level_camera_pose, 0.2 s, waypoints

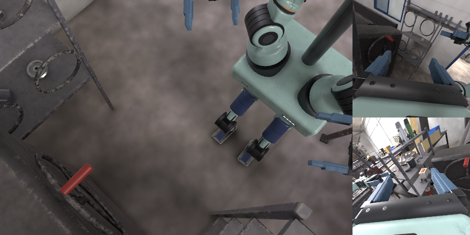R 82 603 417, -3 7 -100, -96 29 5, 94. L 315 665 159, -97 12 23, 21 -16 96, 94. Camera 1880, 1 95 30, 100 -1 0
R521651354497507400404529505094 L579666290403512523521484596094

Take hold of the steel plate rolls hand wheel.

R521659354497507400404529505094 L579674290403512523521484597094
